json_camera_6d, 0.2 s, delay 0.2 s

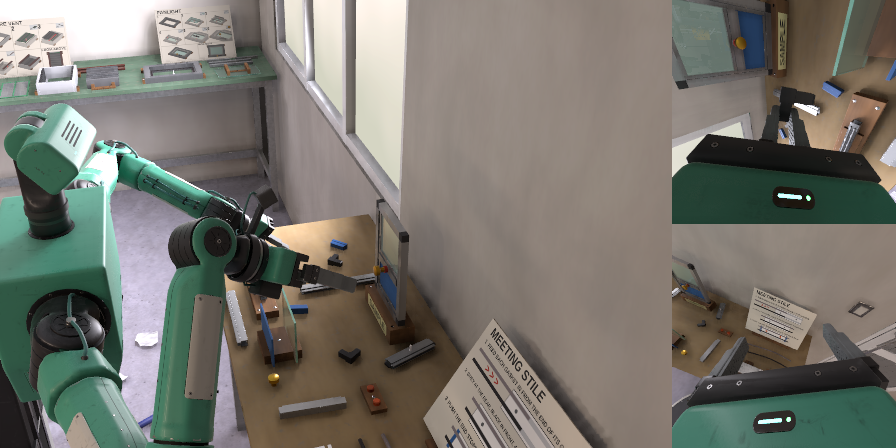R -20 84 1094, 76 27 59, 61 3 -79, 110. L -144 70 1942, 72 45 52, -66 66 35, 14. Base. Camera 1253, -1 -87 -50
{"right": {"position": [-0.020, 0.084, 1.094], "rotation": [0.232, -0.963, 0.139, 0.610, 0.033, -0.792], "gripper": 0.110}, "left": {"position": [-0.144, 0.070, 1.942], "rotation": [0.188, 0.603, -0.775, -0.663, 0.660, 0.352], "gripper": 0.014}, "base": [0.000, 0.000, 0.000]}

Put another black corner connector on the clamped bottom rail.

{"right": {"position": [-0.020, 0.084, 1.094], "rotation": [0.231, -0.963, 0.138, 0.609, 0.032, -0.792], "gripper": 0.110}, "left": {"position": [-0.167, 0.091, 1.960], "rotation": [-0.072, 0.874, -0.481, -0.570, 0.359, 0.739], "gripper": 0.000}, "base": [0.000, 0.000, 0.000]}
